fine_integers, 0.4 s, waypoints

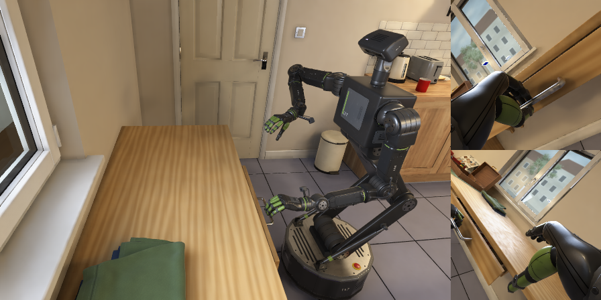R 403 -126 927, 58 30 -76, 58 50 64, 96, tips 15 -10 124, 21 103 125, 4 104 125, -13 105 122, -28 103 103. L 502 197 727, 77 -1 -64, -64 1 -77, 6, tips 16 -37 123, 22 -57 124, 5 -58 124, -12 -59 122, -28 -58 109. Base. Camera 883 1080 1574, -17 -85 -51, -99 16 5
40263,-12610,92715,11607,23444,7829,9600,1517,-1030,12364,2082,10278,12521,386,10439,12539,-1296,10490,12202,-2817,10263,10326,50160,19715,72731,-16859,17158,-8031,553,1609,-3731,12272,2173,-5740,12415,458,-5827,12357,-1190,-5869,12168,-2774,-5844,10929,0,0,0

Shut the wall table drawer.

40270,-12616,92709,11603,23439,7838,9600,1536,-951,12408,2080,10393,12510,392,10363,12541,-1292,10501,12200,-2825,10298,10307,53097,19536,72777,-16846,17136,-8083,0,2009,-6828,10673,1955,-3556,11318,441,-4966,11949,-1158,-5504,12047,-2737,-5869,10931,10,-22,-1
